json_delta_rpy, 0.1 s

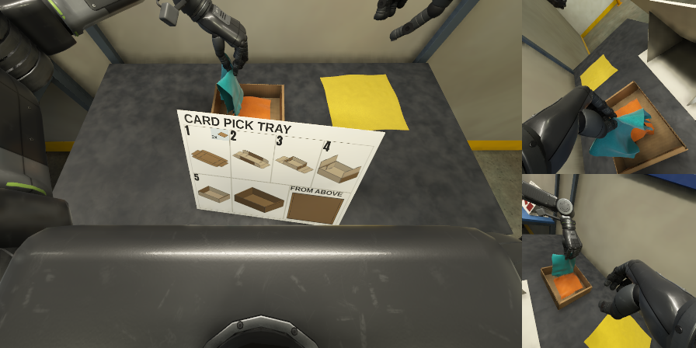R 433 -228 373, 9 35 -93, 84 47 25, 29, tips 15 25 125, 21 69 126, 4 69 125, -13 70 121, -27 72 109. L 527 74 207, 0 1 -100, 4 100 1, 0, tips 16 -37 125, 22 -51 126, 3 -50 125, -13 -47 122, -27 -49 110. Base. Head 0 66. Camera 61 -1 573, 39 0 -92, 0 -100 0

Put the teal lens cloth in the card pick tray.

{"left": {"position": {"x": 0.0, "y": 2.3, "z": -7.2}, "rotation": {"roll": 0.9, "pitch": -0.4, "yaw": -0.1}}}
